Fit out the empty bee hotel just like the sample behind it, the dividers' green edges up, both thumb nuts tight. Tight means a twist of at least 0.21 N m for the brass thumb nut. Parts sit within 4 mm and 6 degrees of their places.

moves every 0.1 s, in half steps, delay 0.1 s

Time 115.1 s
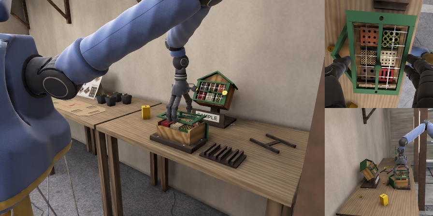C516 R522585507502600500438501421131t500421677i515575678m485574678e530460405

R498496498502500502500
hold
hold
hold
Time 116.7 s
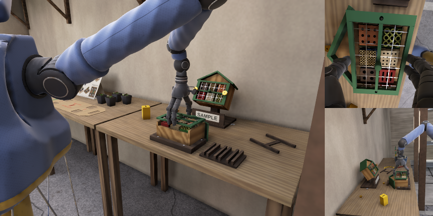C516 R523589507499600501438500421131t500421677i515575678m485574678e531462406

R498512498
R498506498
hold
hold
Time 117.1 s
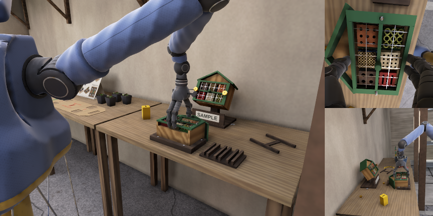C516 R523591507499600501438500421131t500421677i515575678m485574678e532463406

hold
R496500499t500507501i500493501m500493501
R498502500t500499500i500500501m500500501
Rt500499500i500502500m500502500
R498494498t500498500i500503500m500503500
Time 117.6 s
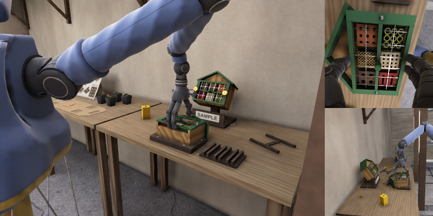C516 R523591507500600501438500421133t500420676i515576678m485576678e532463406

R496468499t500497500i500504500m500503500
R495438505502498498500t500503500i500496500m500496500
R490424522505488497500i500488500m500488500
R484426544505478495500t500503500
